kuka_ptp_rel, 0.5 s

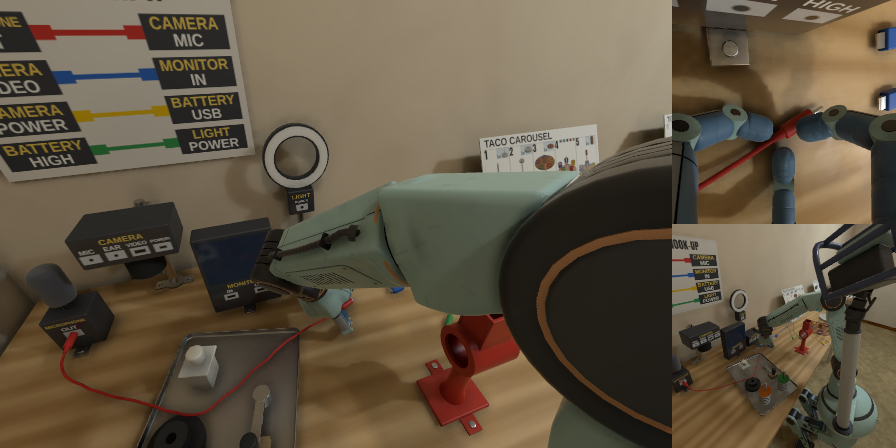R joints -23 5 110 -46 56 168, 474 46 9, 28 -44 -85, -51 -82 26, 21, tips 0 -18 133, 16 10 132, -16 9 132. Torso joints 25. Base. Camera 106 182 487, 78 -26 -56, -32 -95 0

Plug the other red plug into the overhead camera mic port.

PTP_REL {A1 0.55, A2 0.51, A3 0.07, A4 -0.24, A5 -0.74, A6 0.05}
GRIP(12.4)
SET_thumb({thumb_x 0.0, thumb_y 5.0, thumb_z 0.5})
SET_index({index_x -4.5, index_y -3.0, index_z -0.6})
SET_middle({middle_x 4.5, middle_y -2.5, middle_z 0.3})
